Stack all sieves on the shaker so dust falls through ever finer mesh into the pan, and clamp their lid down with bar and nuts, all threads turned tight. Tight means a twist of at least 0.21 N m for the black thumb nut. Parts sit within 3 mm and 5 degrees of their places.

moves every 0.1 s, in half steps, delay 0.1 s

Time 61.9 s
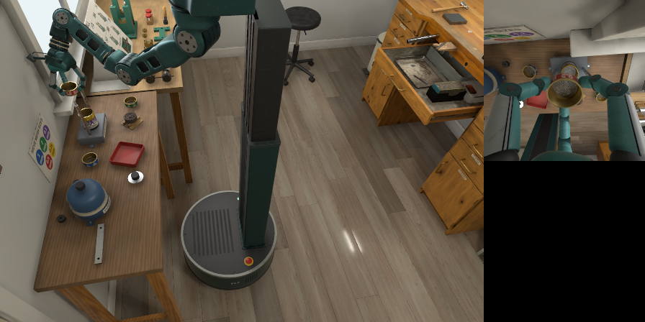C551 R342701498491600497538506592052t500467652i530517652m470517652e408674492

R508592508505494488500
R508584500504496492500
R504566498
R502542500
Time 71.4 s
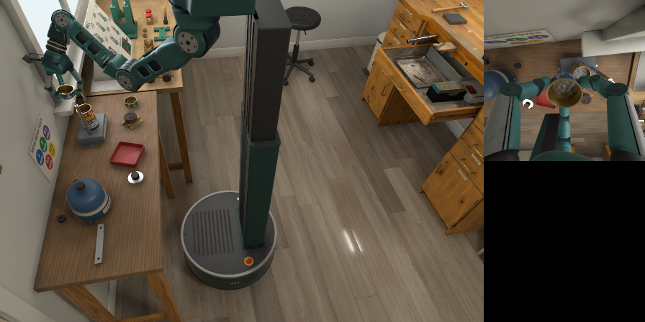C551 R343696490488599495541509591052t500467652i530517652m470517652e409677487

R501554552506490492500
R508576530507490488500
R511586513507492486500
R508576504503494490500
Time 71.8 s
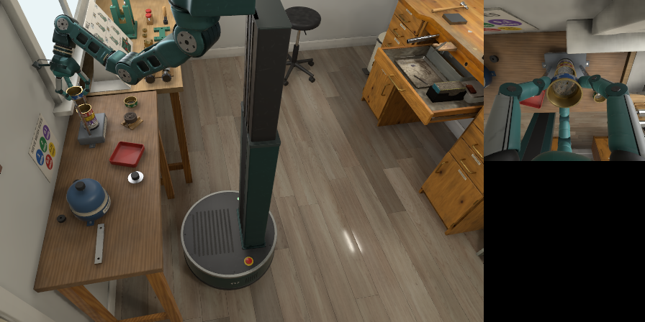C551 R344710501497600499535502594052t500467652i530517652m470517652e408674492

R504556500502498496500
R502532500
R502516500
hold
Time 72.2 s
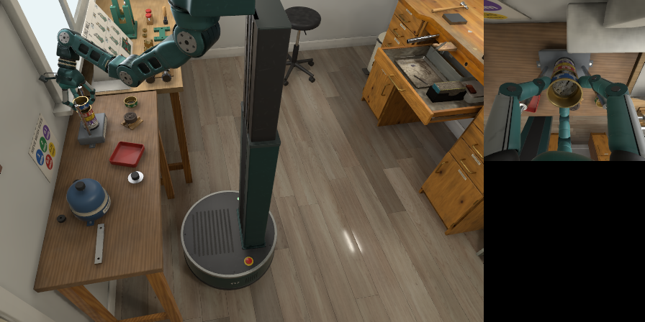C551 R345721501500600500534500594052t500467652i530517652m470517652e410676491

hold
hold
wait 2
R500506500
R498514498
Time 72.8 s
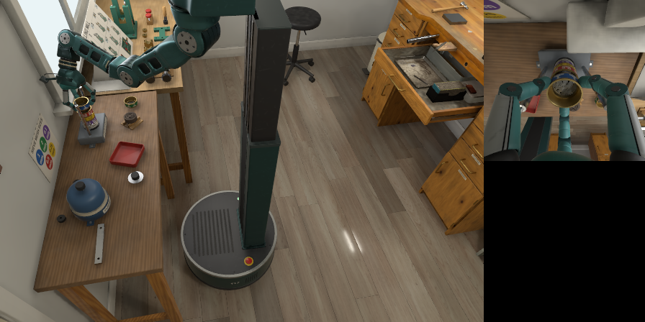C551 R345721501500600500534500594052t500467652i530517652m470517652e410676491

R498516498
R500512498
R500508500
R500504500
